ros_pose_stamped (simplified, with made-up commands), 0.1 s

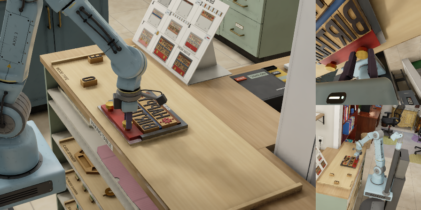R 354 -183 53, -1 1 -100, -32 -95 0, 28. Camera -199 -1320 860, 43 75 -51, 88 -48 3
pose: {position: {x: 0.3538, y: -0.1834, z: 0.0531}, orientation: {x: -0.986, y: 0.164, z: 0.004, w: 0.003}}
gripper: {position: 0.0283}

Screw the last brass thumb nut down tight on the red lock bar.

pose: {position: {x: 0.3535, y: -0.1832, z: 0.0531}, orientation: {x: -0.984, y: 0.178, z: 0.004, w: 0.003}}
gripper: {position: 0.0000}
